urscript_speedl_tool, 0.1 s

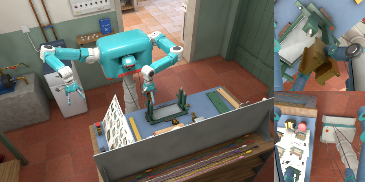R -510 963 1034, 1 100 1, 35 -2 94, 126, tips 0 -73 123, 72 0 123, 0 72 123, -72 0 123. L 6 1026 1067, 0 100 0, -95 0 -31, 22, tips 0 17 121, 83 0 119, 0 -18 122, -75 0 122. Base. Camera 1292, -6 67 74, 100 8 0

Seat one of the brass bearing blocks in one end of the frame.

speedl(in_tool([0.003, 0.003, -0.001, 0.00, 0.00, 0.00]), a=5) # right
rq_move(0) # right
set_thumb([0.000, 0.000, 0.000]) # right
set_index([0.000, 0.000, 0.000]) # right
set_middle([0.000, 0.000, 0.000]) # right
set_ring([0.000, 0.000, 0.000]) # right
speedl(in_tool([0.000, 0.000, 0.000, 0.00, 0.00, 0.00]), a=5) # left
rq_move(240) # left
set_thumb([0.000, 0.000, 0.000]) # left
set_index([0.000, 0.000, 0.000]) # left
set_middle([0.000, 0.000, 0.000]) # left
set_ring([0.000, 0.000, 0.000]) # left
set_base([0.000, 0.000, 0.00])
